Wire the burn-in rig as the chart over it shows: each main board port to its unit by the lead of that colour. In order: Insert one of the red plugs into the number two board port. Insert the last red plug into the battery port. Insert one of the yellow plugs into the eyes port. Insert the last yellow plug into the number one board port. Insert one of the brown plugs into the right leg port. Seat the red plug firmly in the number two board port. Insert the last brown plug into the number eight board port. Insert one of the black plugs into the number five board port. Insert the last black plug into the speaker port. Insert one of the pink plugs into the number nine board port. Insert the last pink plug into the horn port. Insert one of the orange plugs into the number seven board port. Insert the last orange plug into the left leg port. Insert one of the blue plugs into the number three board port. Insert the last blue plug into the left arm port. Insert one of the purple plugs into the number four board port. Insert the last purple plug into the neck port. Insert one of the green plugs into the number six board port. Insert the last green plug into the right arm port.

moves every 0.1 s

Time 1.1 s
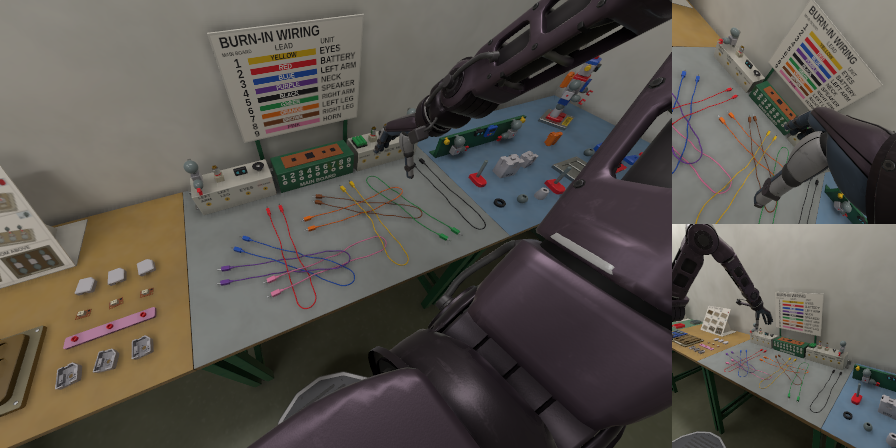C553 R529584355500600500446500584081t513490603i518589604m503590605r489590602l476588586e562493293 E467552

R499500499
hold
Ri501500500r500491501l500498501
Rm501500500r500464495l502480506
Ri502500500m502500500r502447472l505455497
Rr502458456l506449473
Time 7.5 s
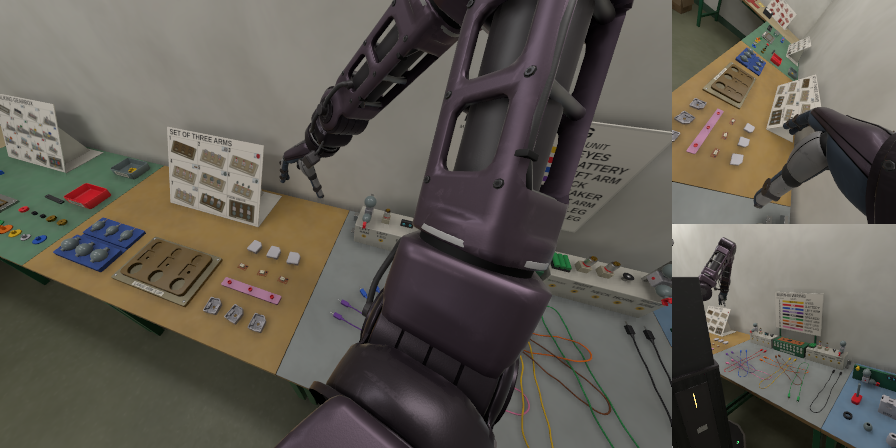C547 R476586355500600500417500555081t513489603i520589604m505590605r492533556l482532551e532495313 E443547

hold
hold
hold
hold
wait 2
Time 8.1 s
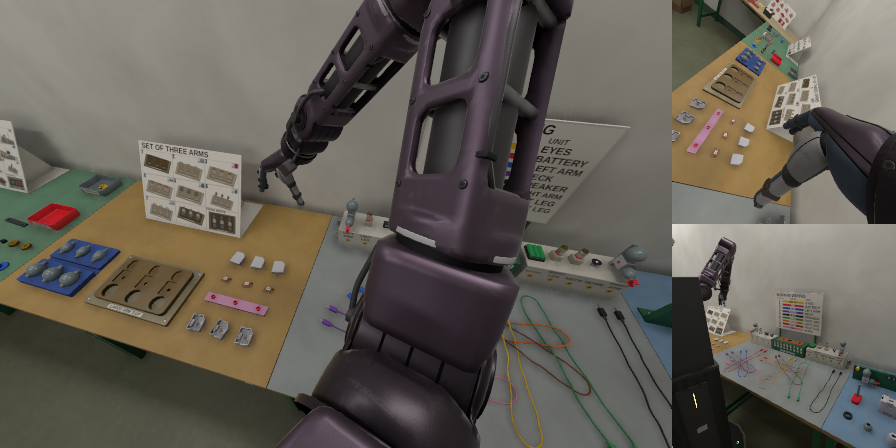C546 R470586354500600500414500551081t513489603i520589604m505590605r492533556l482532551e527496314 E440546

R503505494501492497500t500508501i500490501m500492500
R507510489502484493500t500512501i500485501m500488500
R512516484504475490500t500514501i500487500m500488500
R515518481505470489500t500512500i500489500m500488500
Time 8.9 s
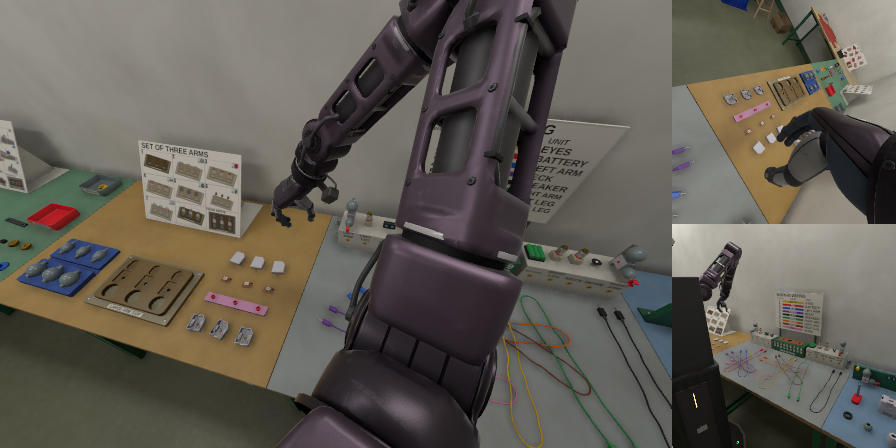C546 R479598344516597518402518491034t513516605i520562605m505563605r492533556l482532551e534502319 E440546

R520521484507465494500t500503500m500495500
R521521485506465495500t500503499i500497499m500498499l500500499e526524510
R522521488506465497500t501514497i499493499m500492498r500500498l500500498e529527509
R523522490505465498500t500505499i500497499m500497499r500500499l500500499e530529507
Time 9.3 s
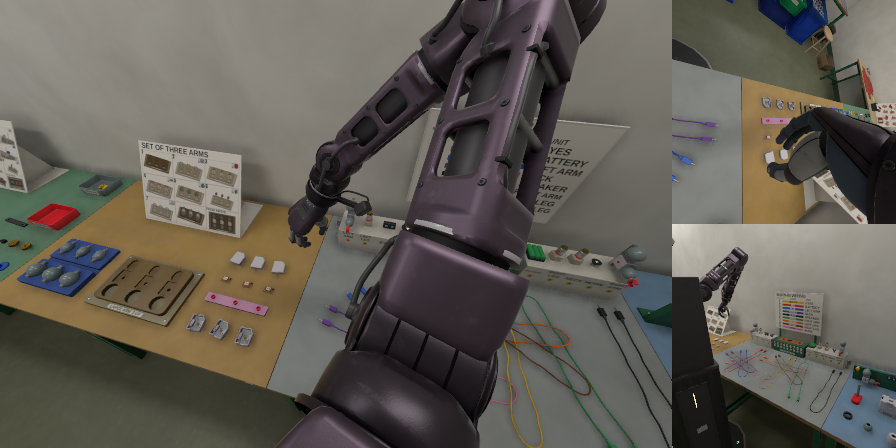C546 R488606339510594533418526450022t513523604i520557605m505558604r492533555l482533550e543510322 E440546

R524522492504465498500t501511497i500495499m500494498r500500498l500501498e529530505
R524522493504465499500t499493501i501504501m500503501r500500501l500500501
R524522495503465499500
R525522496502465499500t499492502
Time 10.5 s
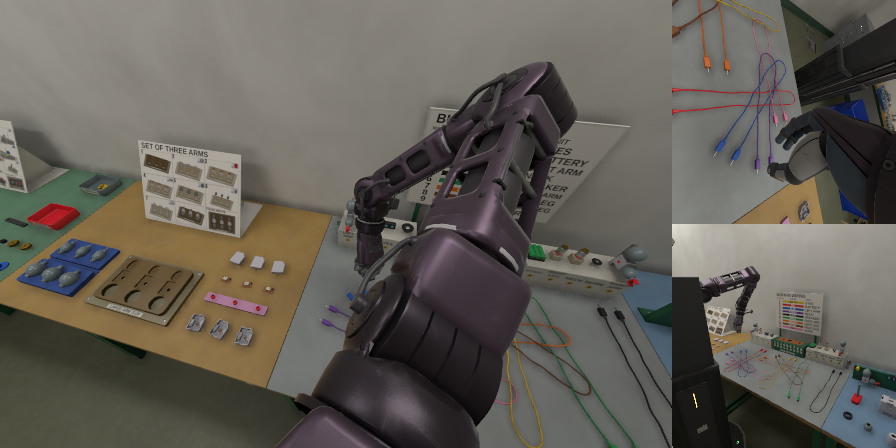C546 R517632339470594517537528411026t512520604i520558605m505558605r492533556l482533550e556534328 E440546

R529523512499468492500
R530524514500469490500
R532525516501470487500
R533527519503471485500
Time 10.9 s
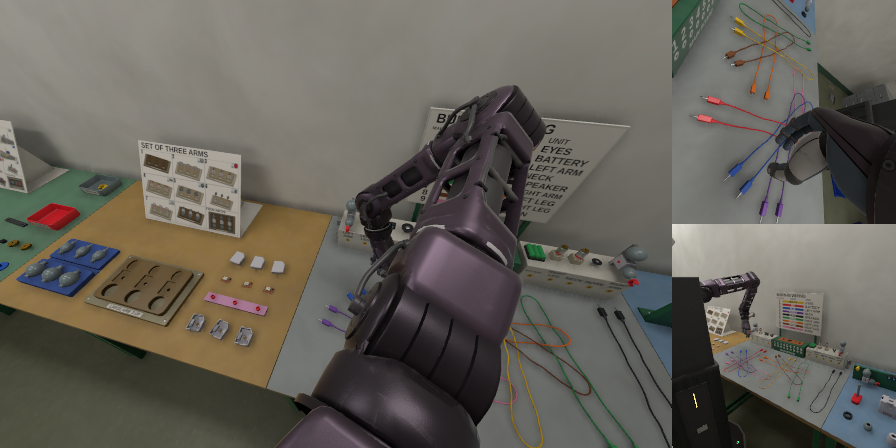C546 R528641343475597506569522431026t512520604i520558605m505558605r492533556l482533550e553542332 E440546

R535529522505471483500
R534531523507473482500
R529533520507478484500
R522532516507483488500
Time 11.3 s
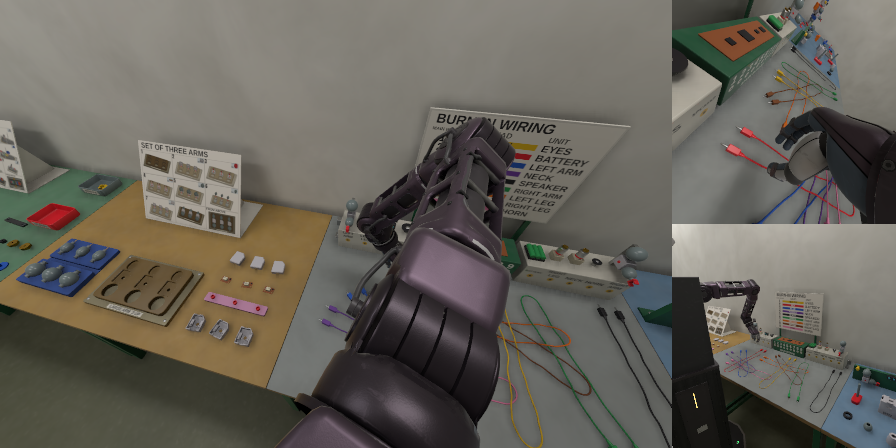C546 R542652351495600505593506463026t512520604i520558605m505558605r492533556l482533550e551554334 E440546

R513522509505490493500
hold
hold
hold
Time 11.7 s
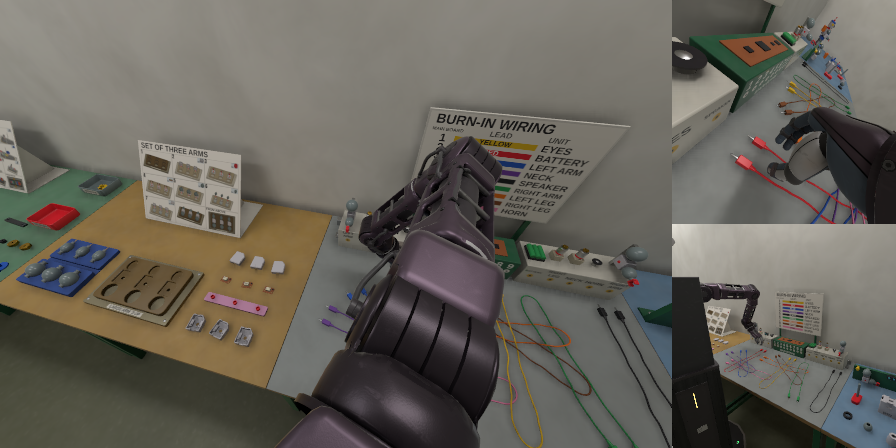C546 R547660354503600509597500474026t512520604i520558605m505558605r492533556l482533550e550560334 E440546

hold
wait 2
R498499500
hold
hold
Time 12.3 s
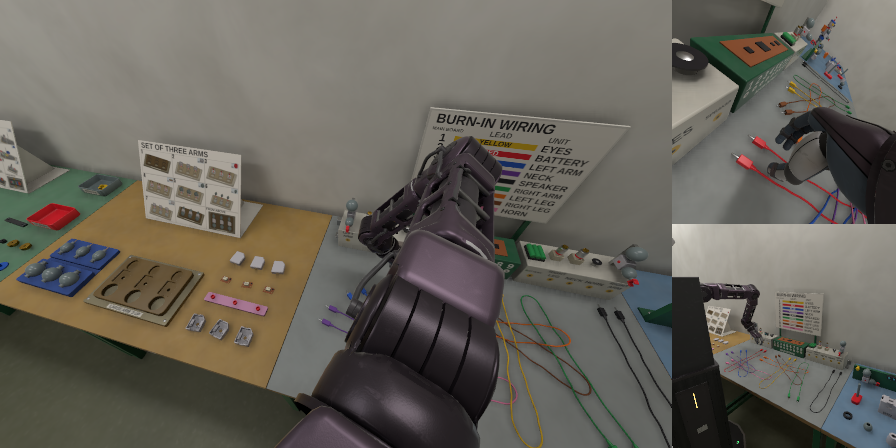C546 R547659354503599510597500474026t512520604i520558605m505558605r492533556l482533550e550560335 E440546

hold
R499510505
R499522510500501500500
R498535512
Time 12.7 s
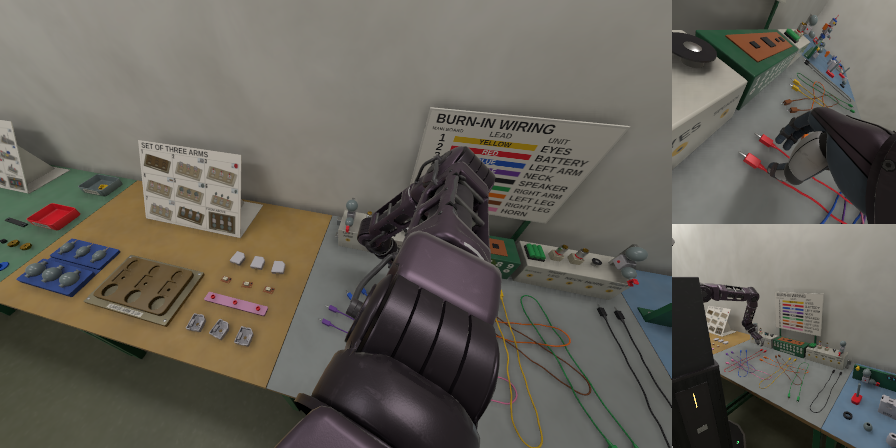C546 R547663356503599510596500474026t512520604i520558605m505558605r492533556l482533550e549564335 E440546

R498540511501501500500
R498533506
R499521502
R499509500
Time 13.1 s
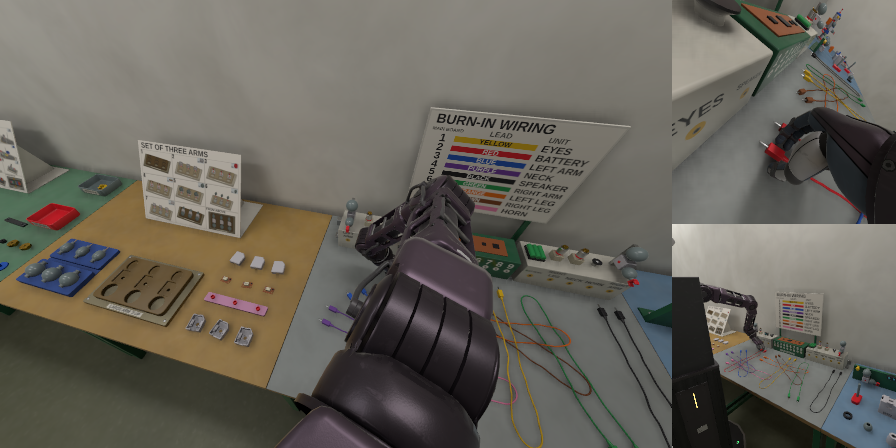C546 R547676360503599510596500473025t512520604i520558605m505557604r492533556l482533550e546577333 E440546

R499503499
R499503499m500501501
Rm500502501
Rm500502502
R499502499t501500500
R499501499
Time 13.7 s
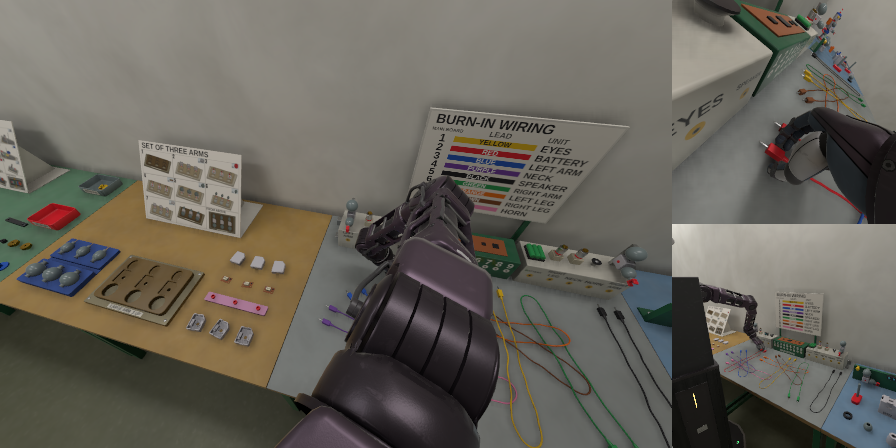C546 R547676360503599511596500473025t512520604i520558605m505557604r492533556l482533550e546577333 E440546

R499500499m500503502
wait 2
R500501499m501503502
Rm501504502
Rt500505500i500494500m500497501
Rm500496500
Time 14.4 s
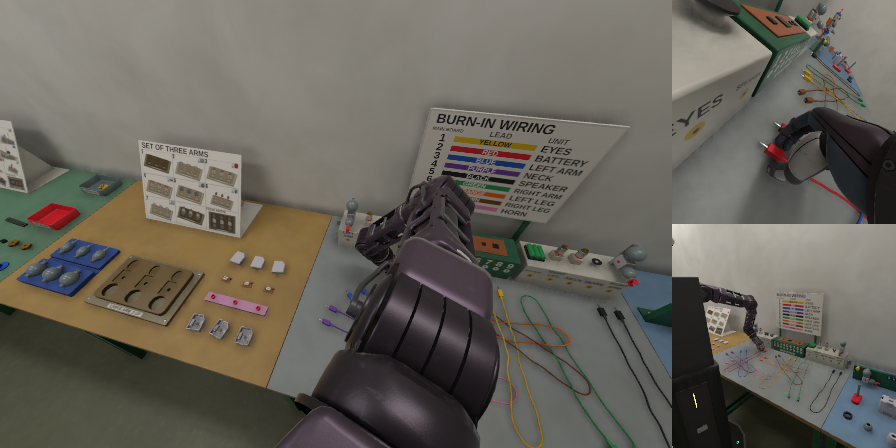C546 R547676360503599510596500473023t513521604i520557606m505557605r492533556l482533550e546577333 E440546

R499501500i500494500m500495500
Rt500504500i500494500m500495500
Rt499504500i500494500m500496500
Rt499504500i499494499m500496500
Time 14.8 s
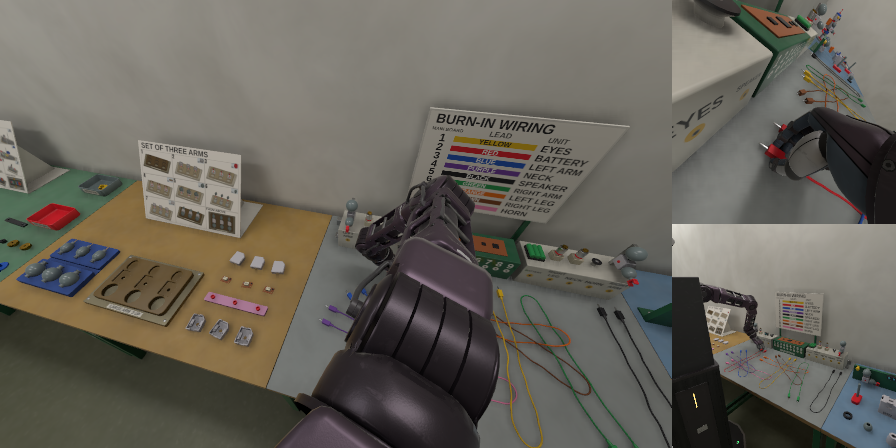C546 R547676360503599510596500473011t513527604i521549606m505551605r492533556l482533550e546577333 E440546

Rt499500500m500496500
Rt500499500i499499500m500496501
Rt501508498i499496499m500499500r500500499
Rt502516495i499494498m500497498r500500498l501500498
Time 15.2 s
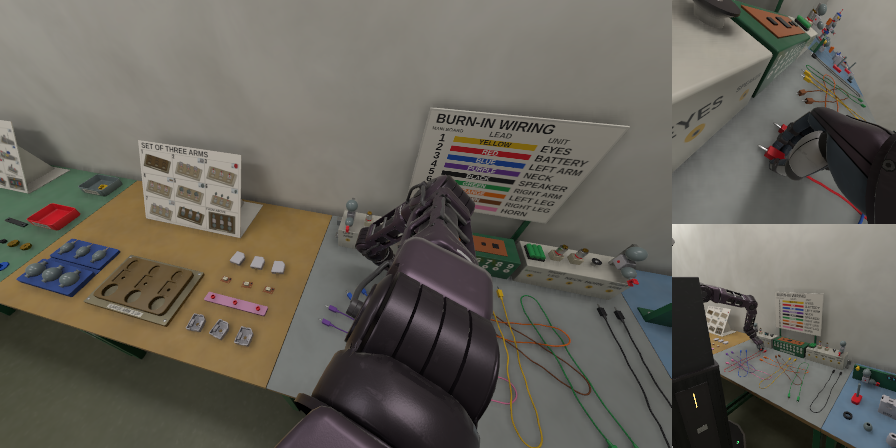C546 R547676360503599511596500473010t512525605i520548606m505549605r492533556l482533550e546577333 E440546

Rt502521492i498491496m499495496r500500497
R499495499t502518493m499494497l501500498
R500487498i498490496m499493497r500500498l501500498
R503469495500501502500m500492497r500500498
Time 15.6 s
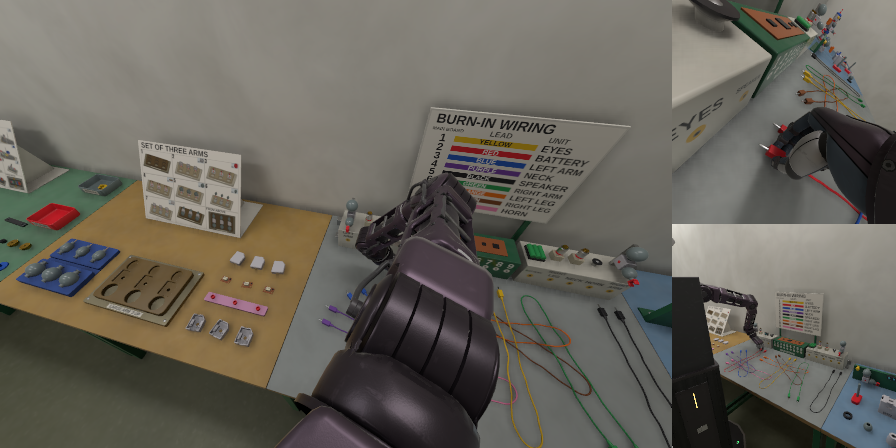C546 R547674359503599511596500473007t512529604i519548606m505550604r492533553l483533548e546575333 E440546

R507454491500501504500r500500498l500500498
R514448484500502507500
R523453477500504510500r500500498l500500498
R534468471501506515500e507438493
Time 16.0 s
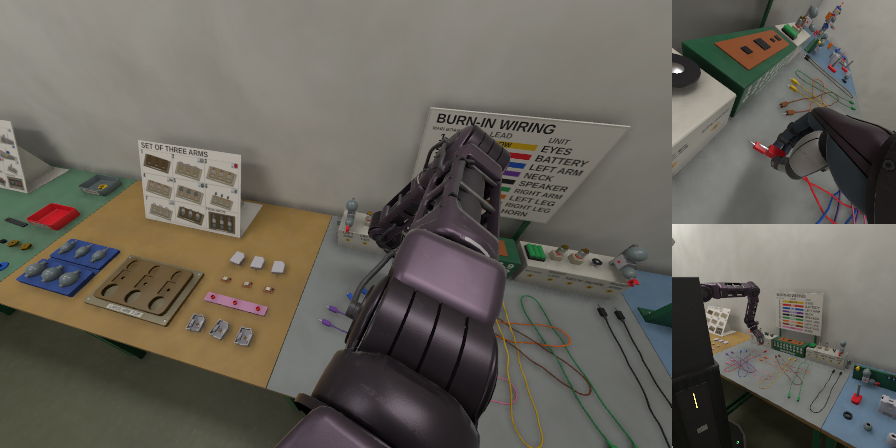C546 R551657354495599511595509471007t512529604i520548605m505549605r492533550l482533545e551552334 E440546

R542484467501507519500e508455490
R545502466502506520500r500501498l500501499e506479493
R542516469502505517500
R532525482501503511500
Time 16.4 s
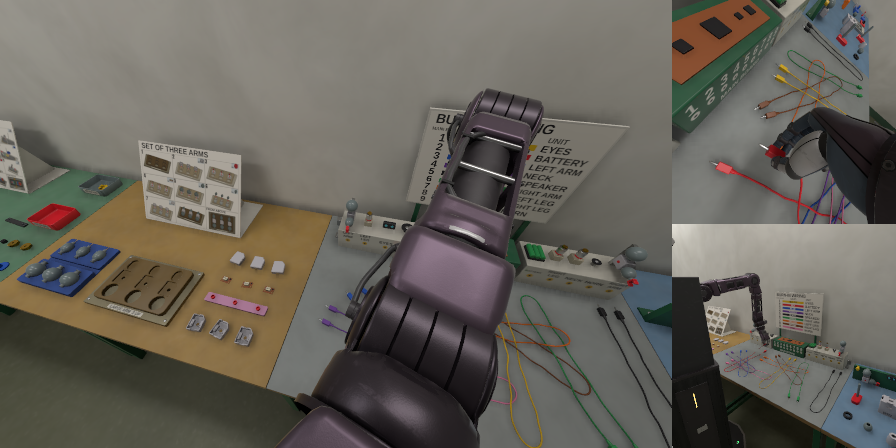C546 R567656342472595516587532464007t512529604i520548606m506549605r492534548l482533544e553541332 E440546

R520526495501502506500
R509518502
R502507501
R499501499
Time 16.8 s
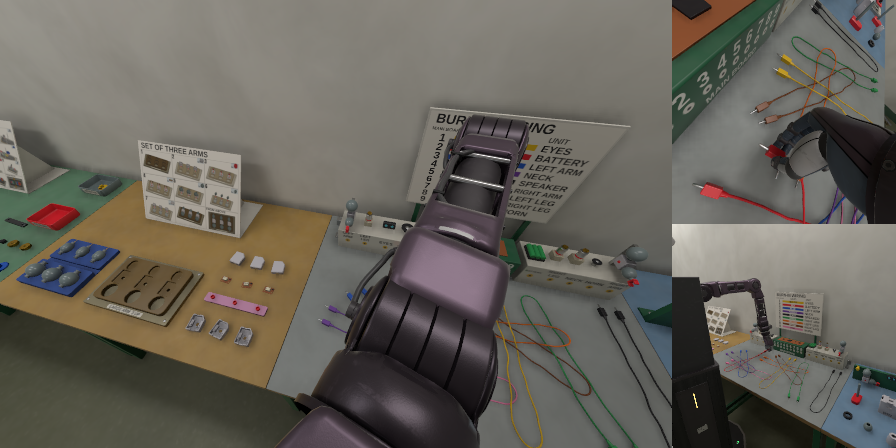C546 R573663341467593517585537462007t512529604i520548606m506549605r492534548l482534544e554549332 E440546

hold
hold
hold
hold
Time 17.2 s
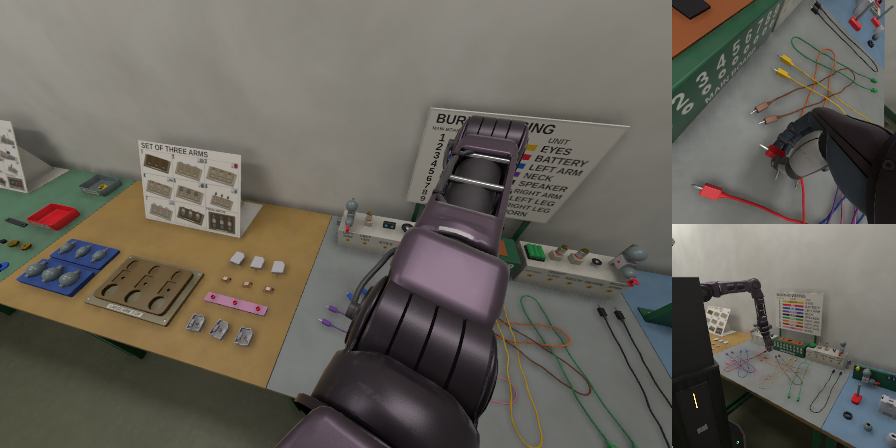C546 R573663341467593517585537462007t512529604i520548606m506549605r492534548l482534544e554549332 E440546

R498499497
hold
hold
hold
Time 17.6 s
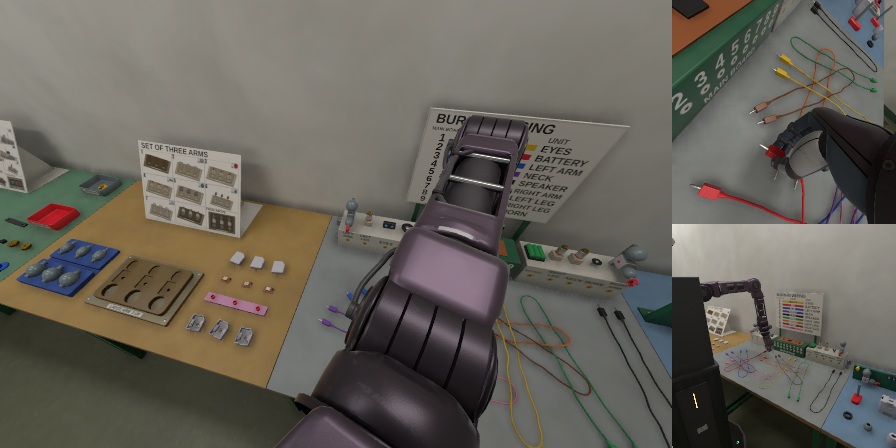C546 R573663341467593517585537462007t512529604i520548606m506549605r492534548l482534544e554549332 E440546

R502500513500499500500
R505499527501498500500
R507499536501497500500
R507499535501497499500
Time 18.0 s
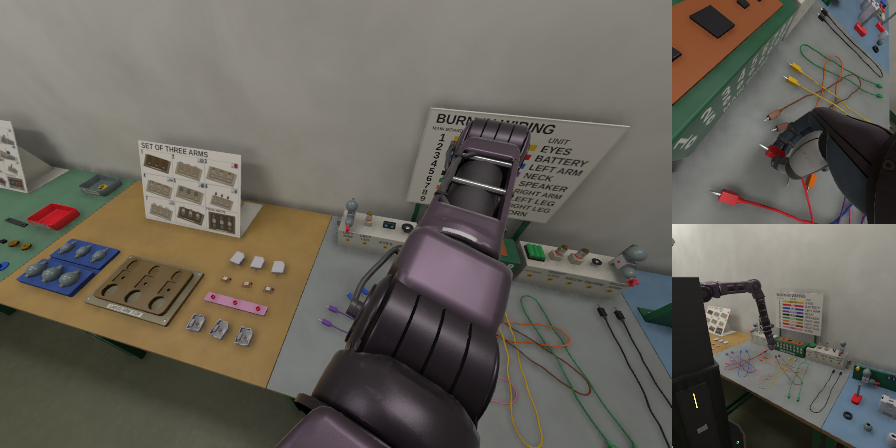C546 R575663350466593517586537464007t512529604i520548606m506549605r492534548l482534544e555550332 E440546

R506499530
R505499522501498500500
R502499512
R500499505t503516495m499491496r500501499l500501499
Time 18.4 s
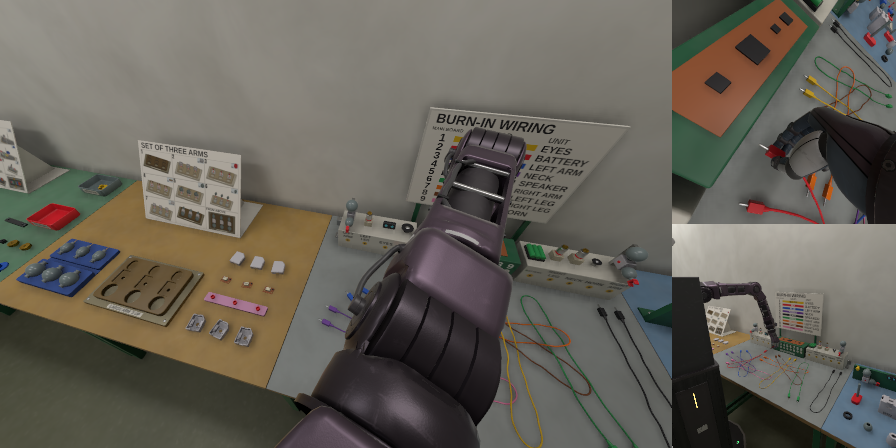C546 R577663358466593516587538467007t512529604i520548606m506549605r492534548l482534544e555554332 E440546

hold
hold
hold
R500503502500500499500m500493496r499501500l500501500
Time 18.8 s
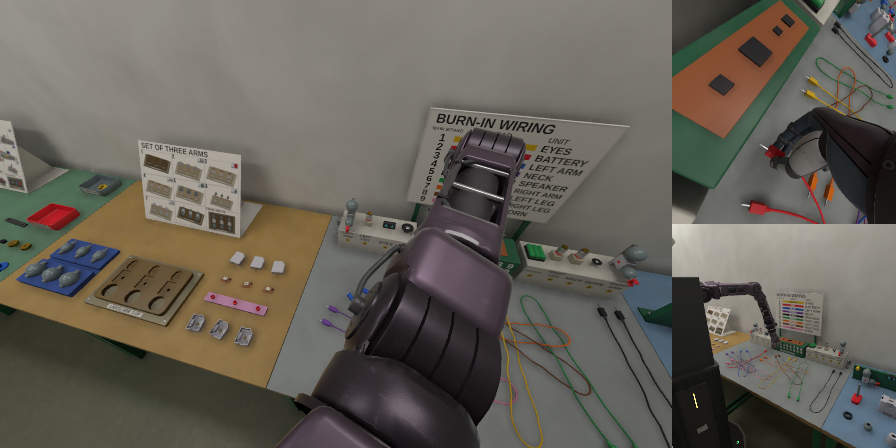C546 R577663359466593517587538467007t513528605i520547605m505548604r492535547l482535543e555554332 E440546

R501507505501499499500
R501508506501499499500
R501506505501499499500t501518494
R501503504
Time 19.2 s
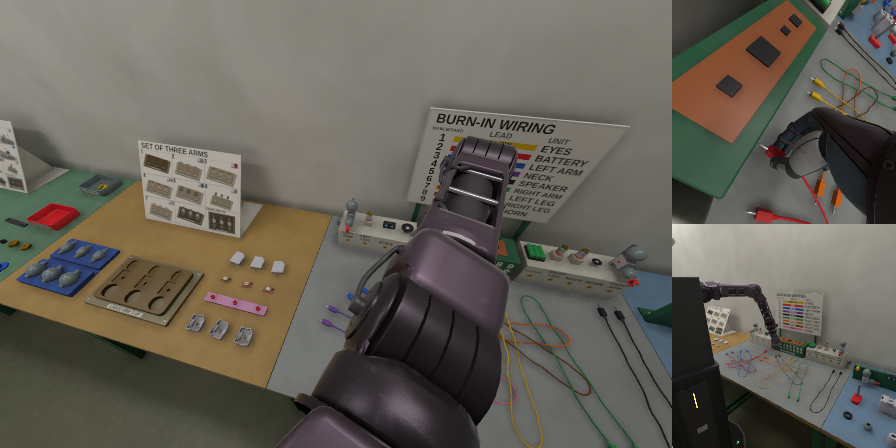C546 R578666362467593517587537468007t513528605i520547605m506548604r491536547l482536543e554558332 E440546

R500501504
R500499504
R500499504
R500499504
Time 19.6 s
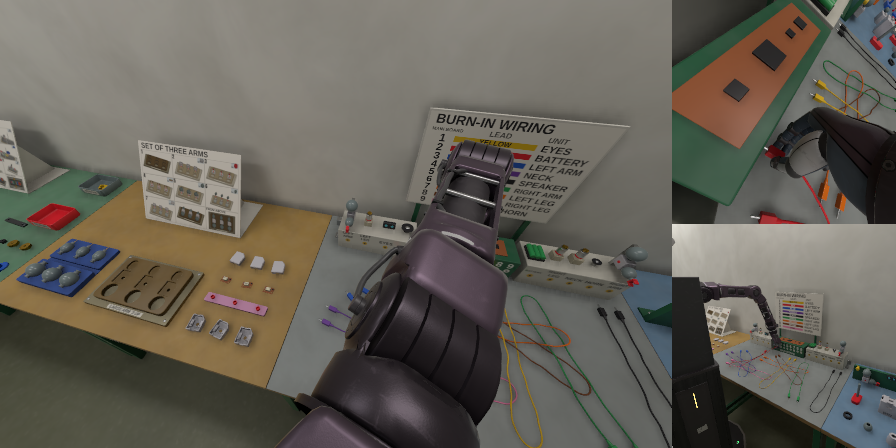C546 R579666363467593517588537469007t512528605i520547605m506549604r491536547l482536543e554559332 E440546

R499499504
R499499504
R499499504
hold
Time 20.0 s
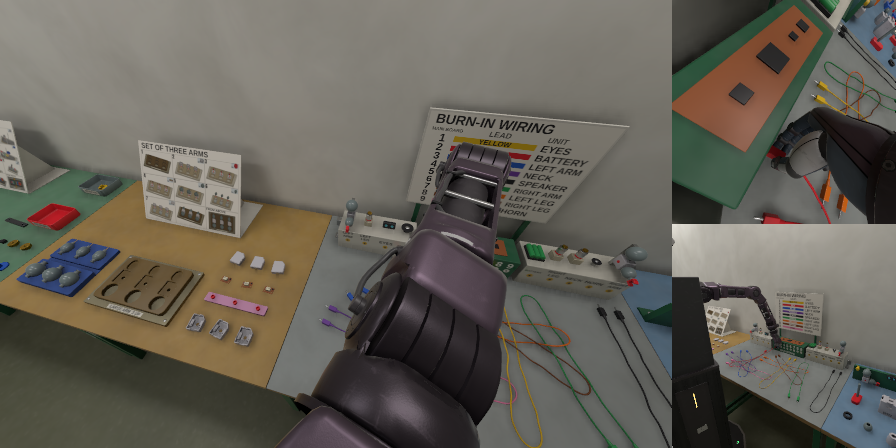C546 R579666365467593517588537469007t511529605i519547605m506549604r491536547l482536543e553560333 E440546

hold
hold
R498499501t506527487i498486494m499488494l500499500
R498499500t508537478i496480490m498482490
R499499502t508537477m498482489
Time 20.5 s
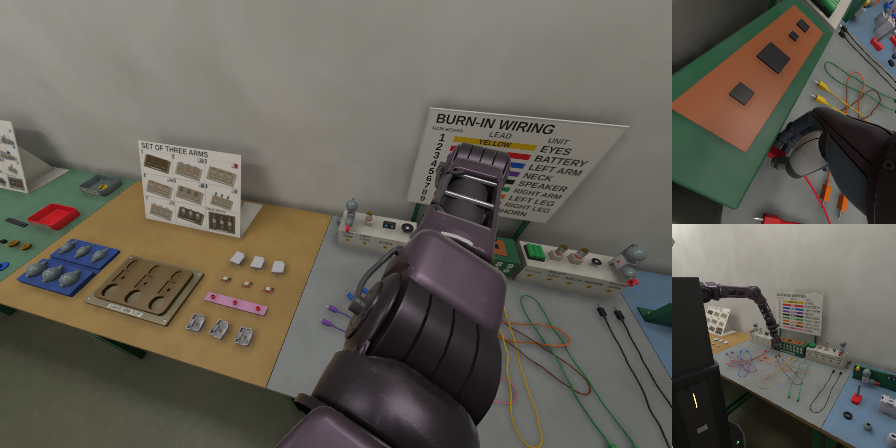C546 R579666365467593517588537469006t511529604i521547605m506549604r491536547l481535543e553560333 E440546

R499499505t507538477i494480490m498481489
R499498507i494479490
R498498509
R498499509
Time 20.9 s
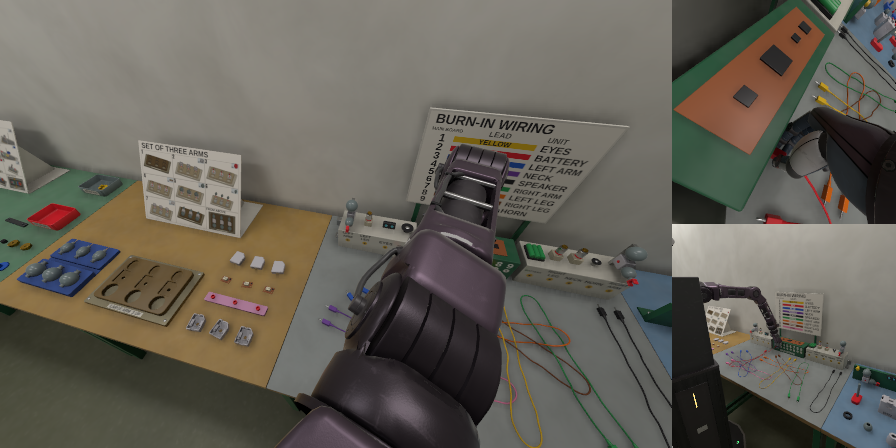C546 R579666366467593516588537468005t510530604i521547606m505549604r491536547l481535543e553561333 E440546

R497499510
R496498510
R496497510t511537478i494479489l501501500
R498497510
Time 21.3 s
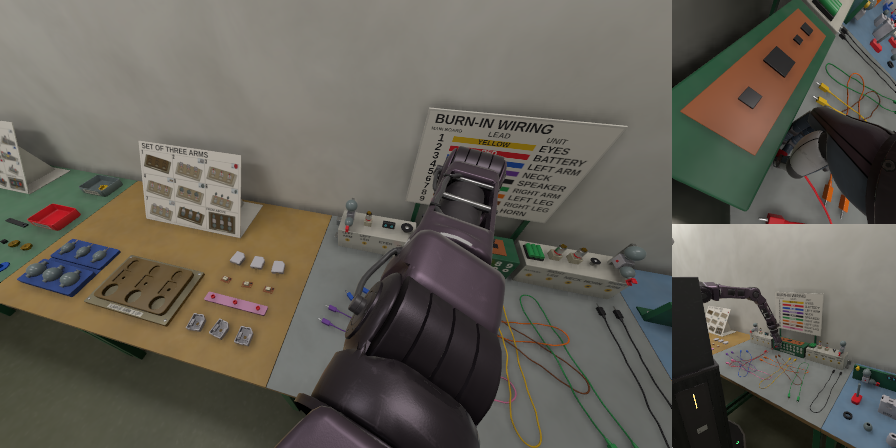C546 R579666368467593516588536468005t509531604i521548606m504549605r491536547l481535543e552562334 E440546

R500497509t511536478i494477488
R501499508t509537477m500481489
R501500508
R500500508
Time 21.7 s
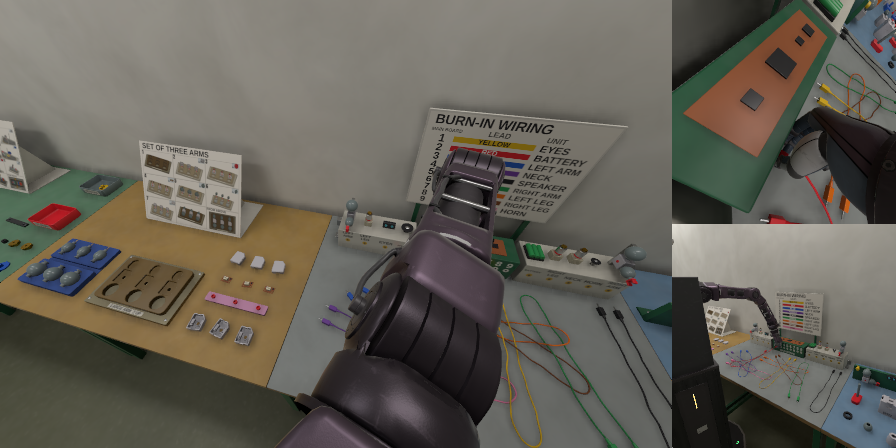C546 R580666368467593516587536468005t508531604i520548606m504550605r491536547l482536543e553563334 E440546

hold
hold
R499499504
R499499500
R499499497
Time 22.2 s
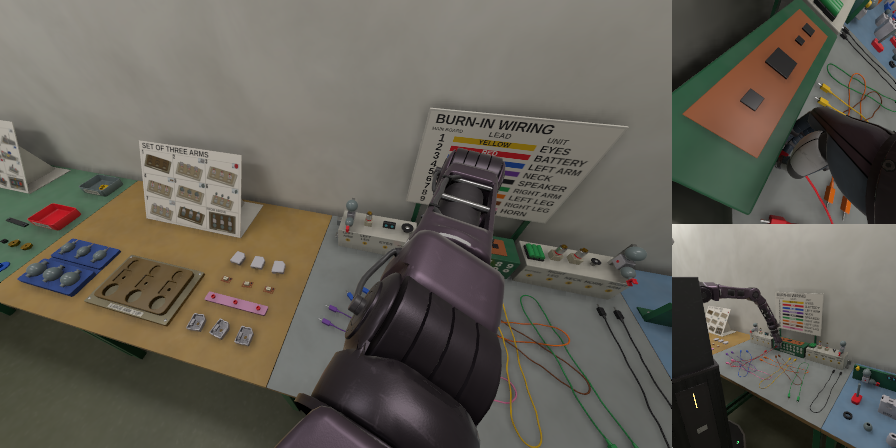C546 R580667368467593517587537468005t507531604i520547606m504549605r491536547l482536543e553563333 E440546

R498499494
hold
hold
R498498497
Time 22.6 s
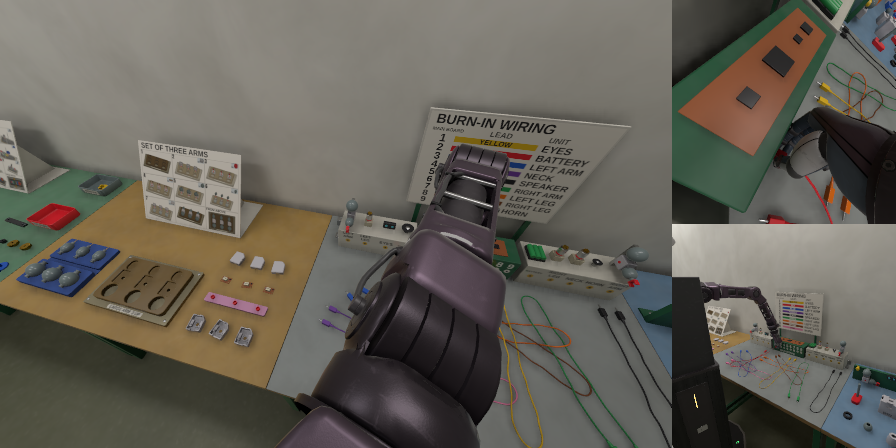C546 R580666366467593518587537469005t509530604i520547606m504549605r491536547l482536543e553561332 E440546

hold
hold
hold
R498499497
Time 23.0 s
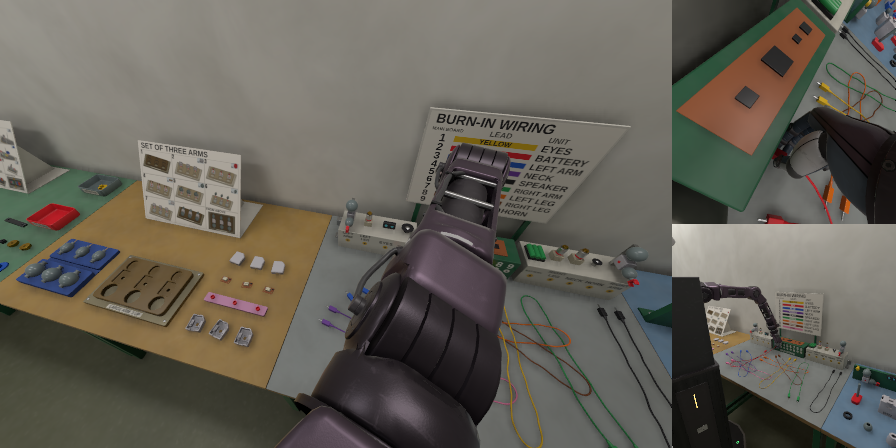C546 R579666366467593517588537469005t509530604i520547606m504549605r491536547l482536543e553560332 E440546

R498499496
hold
hold
hold
R499499501
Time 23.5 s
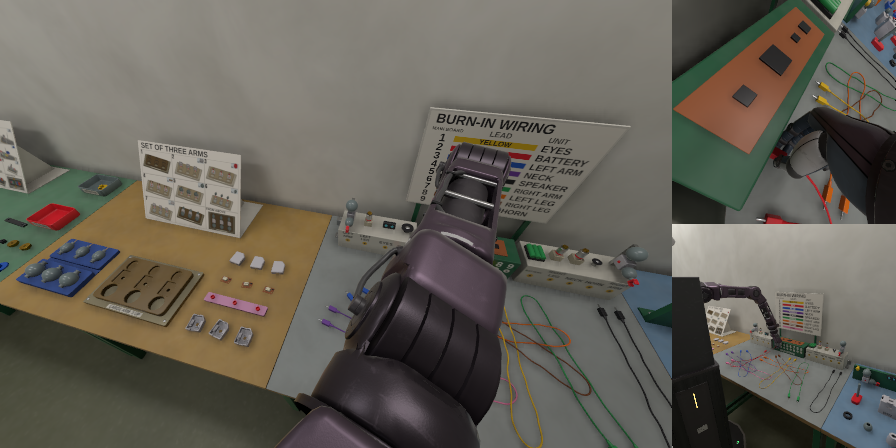C546 R579666365467593517588537469005t509530604i520547606m504549605r491536547l482536543e553560332 E440546

R499499503
R499498505
R498498506
R498499506
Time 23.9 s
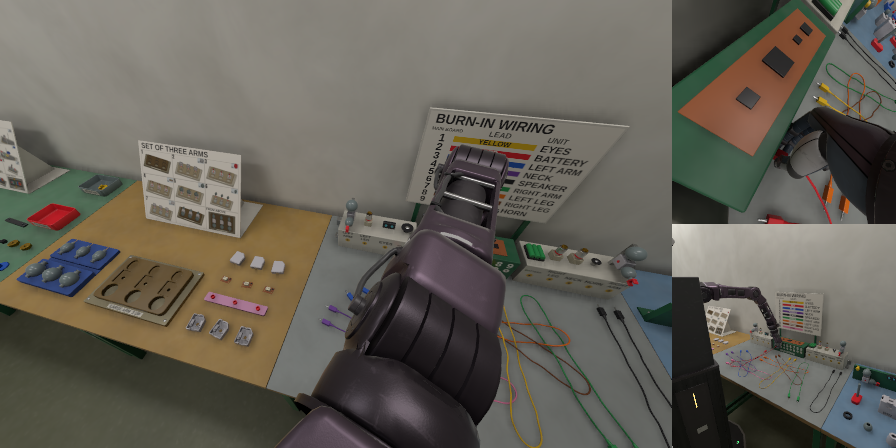C546 R579666367467593516588537468005t508531604i520547606m504550605r491536547l482536543e553561333 E440546

R499499506
hold
hold
hold
Rt506521491i498488495m501490495
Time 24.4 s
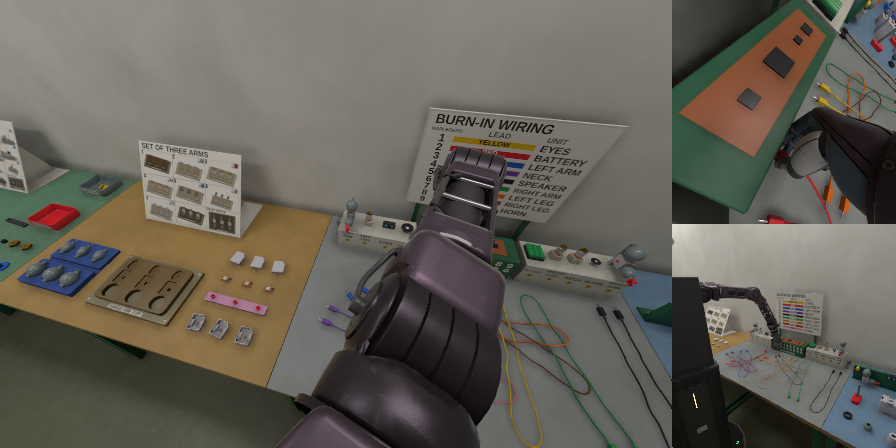C546 R580666367467593516587537468005t507531603i520547606m504550605r491536547l482536543e553562333 E440546

Rt501500500i500499500m500499500
Rt500498500i500502500m499502500
Rt501496500i500504500m499504500
Rt502494500i500509499m500507500r500500501l500499501
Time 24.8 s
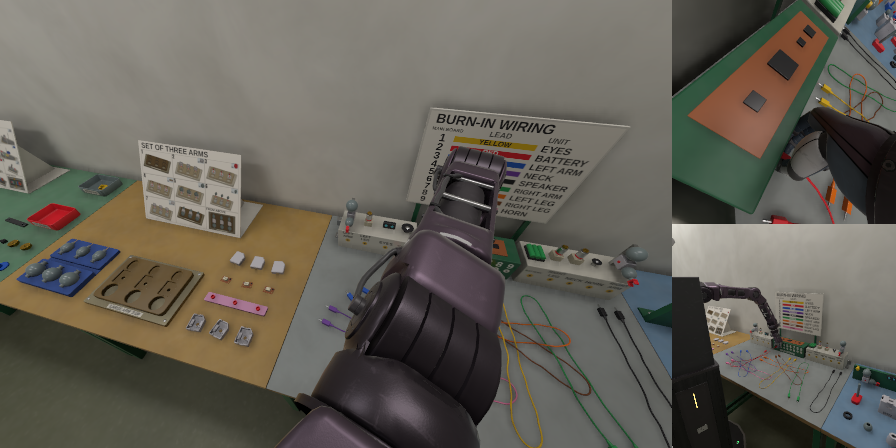C546 R580666368467593517587537468011t506528604i520549606m504552605r491536547l482536543e553562333 E440546

Rt505494500i500509499m501506500r500499504l500498504
Rt504497501m501501500r500499503l500499503
R499499500t503500500i500504499m501498500r500499505l501498503
R498499496500502500500t502501500r500499504l501499503
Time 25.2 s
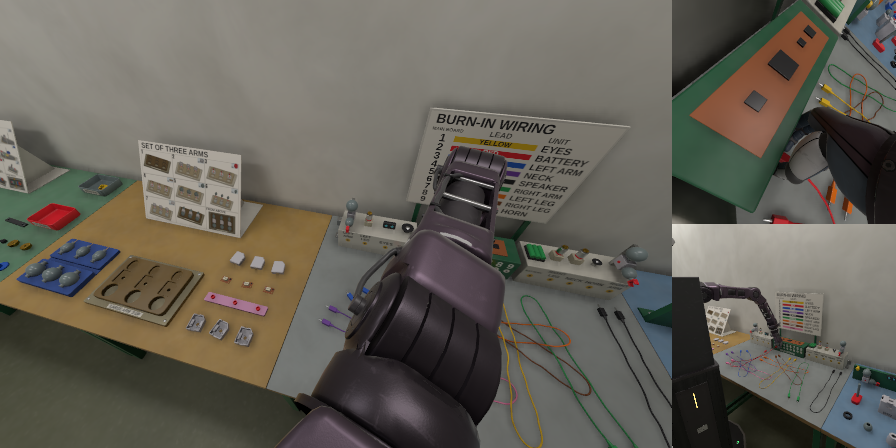C546 R580666368467593517588537469021t511523604i520557605m505556605r491534551l482534546e553562333 E440546

R495500488500504500500i500501500r500499504
R494501485500505500500i500499501r500500502
R496500490i500497501l500500501
Rl500500501
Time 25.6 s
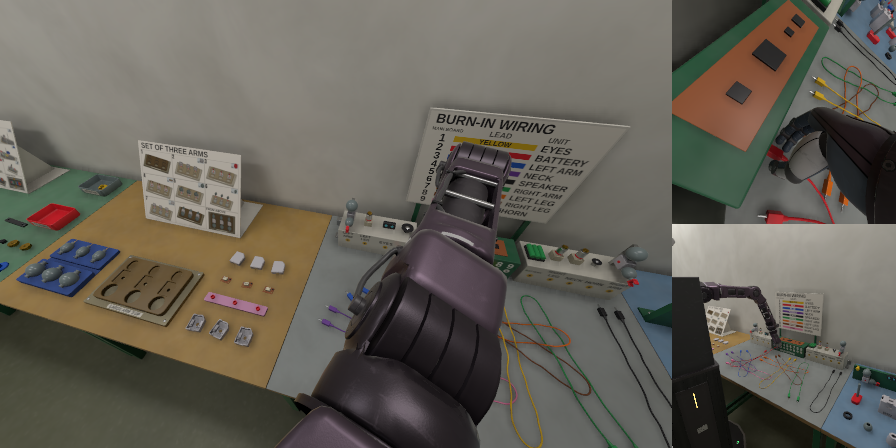C546 R578667364468593519586537464020t512523604i520557605m505555605r491534555l482533549e553560333 E440546

hold
Rt500500501
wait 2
Rt500506500i500495500m500495500
hold
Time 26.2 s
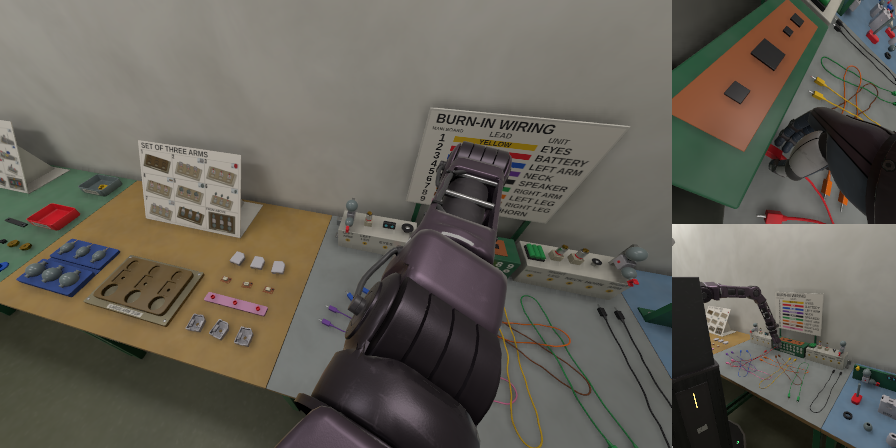C546 R578667364468593519586537464014t512526605i520553605m505552605r491534555l482533550e553560332 E440546

Rt500506500i500495500m500495500
Rt500506500i500495500m500495500
Rt500501500i500494500m500495500
Rt501509497i499496498m500497498
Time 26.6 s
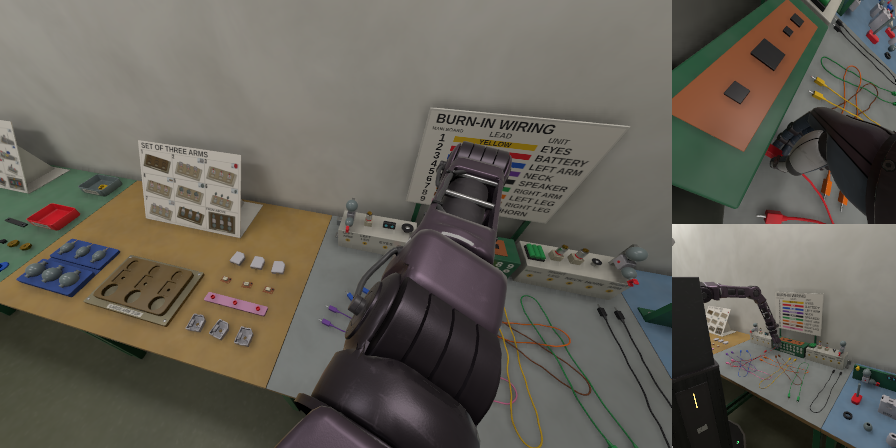C546 R578667364468593519586537464008t512528606i520549606m505548606r491534555l482533550e553560332 E440546

Rt503525489i498489495m500491494r500500498l500500499
Rt506538478i496483491m499485490l501500498
Rt507539475i496480490m499482489r500500497
Rt507539475l501500498
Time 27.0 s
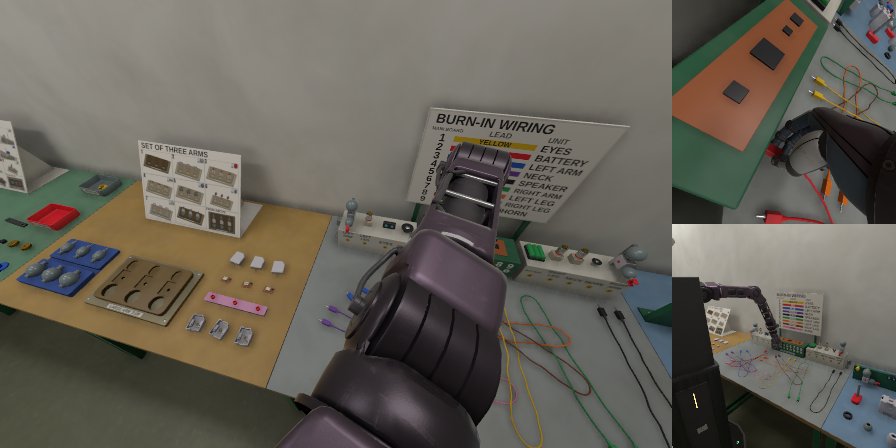C546 R578667364468593519586537464004t512532604i522548605m505548604r491534553l483533548e553560332 E440546

R498499502m498481489r500500498l501500498
R499499503i495480490r500500498l500500498
R499499505i496479490r500500498l500500498
R499499508
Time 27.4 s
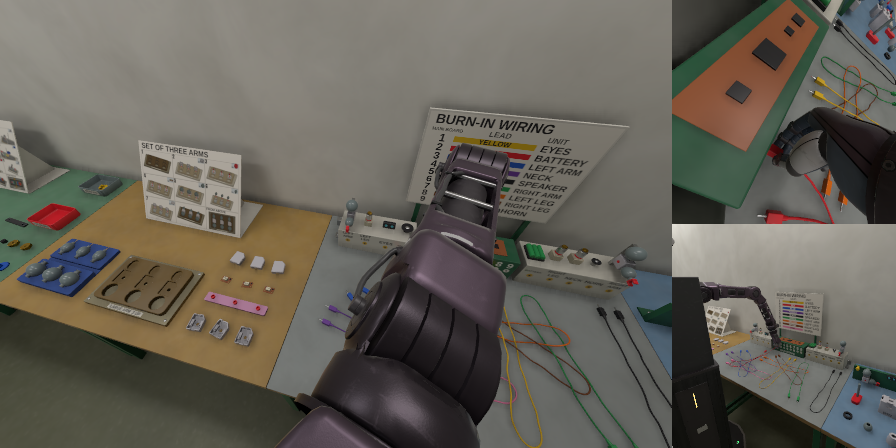C546 R578667365468593518586537464004t511532604i520549605m505548605r492534551l482533546e553561333 E440546

R499499510r500501498l500501498
R499498511
R500497511
R501497510i497478489r500501498l500501499
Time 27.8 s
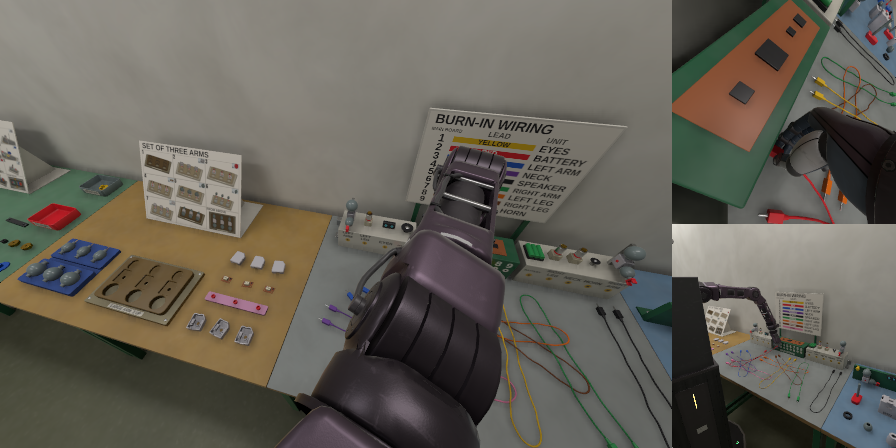C546 R578667366468593517586536464004t511532604i519549606m505549605r492535549l482534544e553562334 E440546

R502497510
R502499509
hold
hold
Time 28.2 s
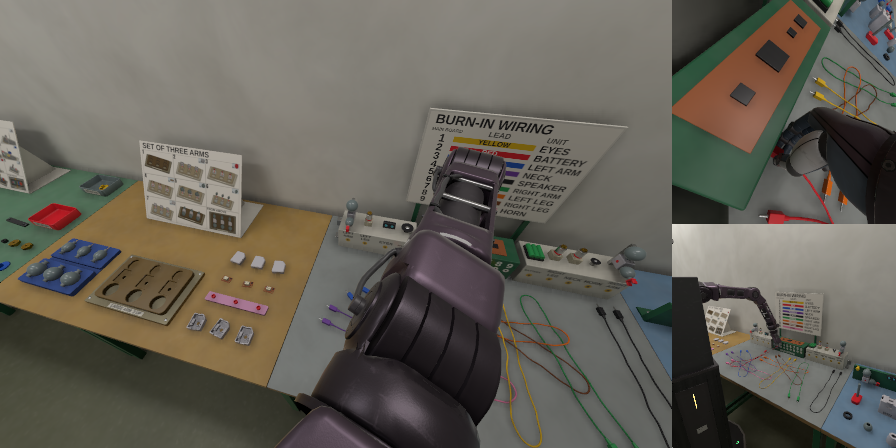C546 R579667367468593517586537464004t510532604i519549606m505548605r492535547l482535543e553562334 E440546

R501499509
R501499508
R501499505
R500499503
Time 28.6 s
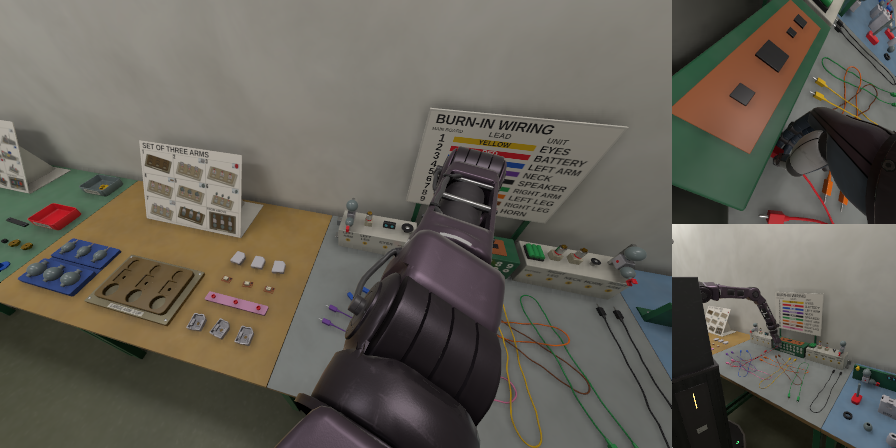C546 R579667366468593518586537464004t510532604i519549605m505548605r492535547l482535543e553562334 E440546

R499499500502500499500
R499499499
R499499499
hold
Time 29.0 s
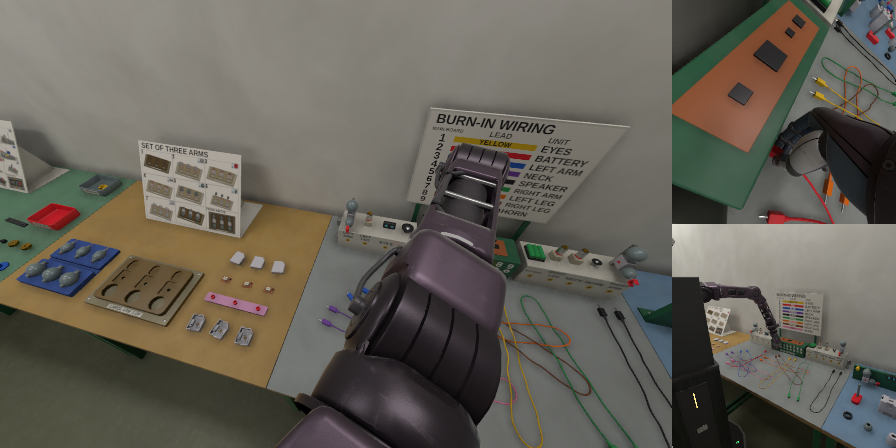C546 R579667365468593519586537464004t511532604i519549605m505548605r492535547l482535543e553561333 E440546

hold
Rt507537477i496479490m498481489r500501500
Rt505525488i498487494m499489494r500500501l500500501
Rt502503498i499500499m500502499r500499503l501499505
Rt501491501i499508500m500508501r500499505l500499504
Rt501489500i500508500m500509501r500499504l500499505
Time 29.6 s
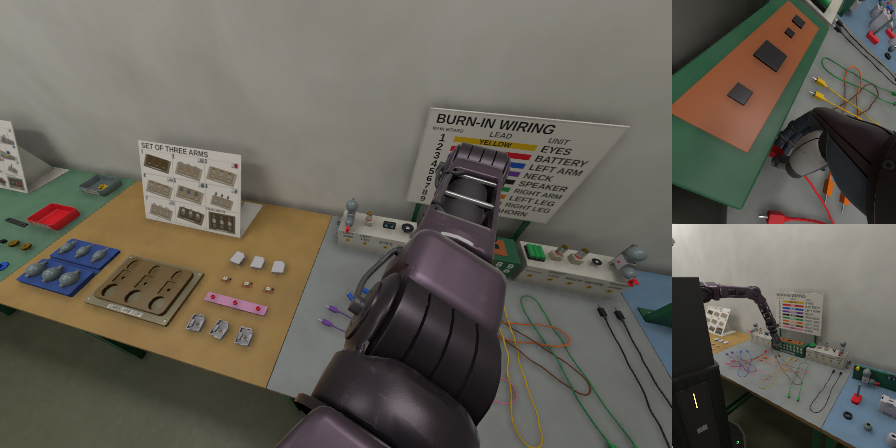C546 R579667365468593519586537464007t511530604i520550605m506550604r492535550l482534546e553560333 E440546

Rt501489500i500507500m500508501
Rt501495500i500503500m500503500r500500502
Rt500499500i500501500
R498497497t500501500i500499500m500499500r500500502
